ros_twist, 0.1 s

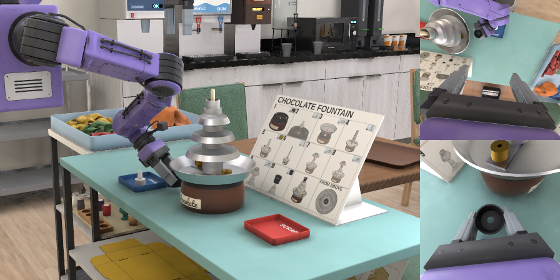R 467 -105 45, 45 -54 -71, -76 -65 0, 56. L 535 -11 462, 0 0 -100, 0 100 0, 94. Base. Camera -310 -1543 537, 51 83 -23, 85 -53 0

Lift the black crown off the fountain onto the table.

right_twist: {linear: {x: 0.002, y: 0.002, z: -0.031}, angular: {x: 0.00, y: 0.00, z: 0.00}}
right_gripper: {position: 0.044}
left_twist: {linear: {x: 0.000, y: 0.000, z: 0.000}, angular: {x: 0.00, y: 0.00, z: 0.00}}
left_gripper: {position: 0.094}
cmd_vel: {linear: {x: 0.000, y: 0.000}, angular: {z: 0.00}}
